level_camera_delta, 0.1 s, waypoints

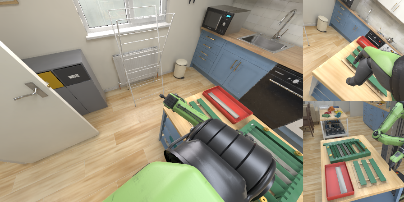R 192 616 414, 6 100 4, 81 -7 58, 35, tips 15 12 124, 15 81 125, 6 43 74, -10 40 66. Base. Head -35 52. Camera 704, 0 79 62, 100 0 0

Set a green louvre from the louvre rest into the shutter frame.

R500499500501500499501t500500500i500500500m500500499r500500500 B500500459 E500500
